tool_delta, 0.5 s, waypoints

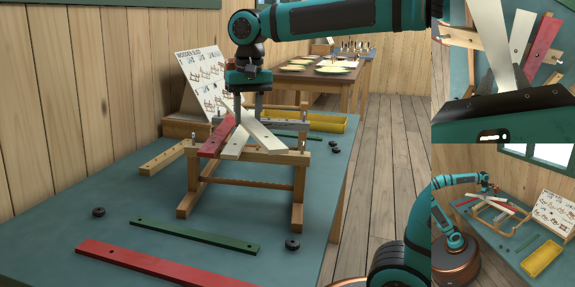R 83 252 928, 1 100 1, -98 1 -19, 41. Camera 482, 0 33 95, 100 0 0

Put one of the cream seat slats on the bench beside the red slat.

R623599511499500404490
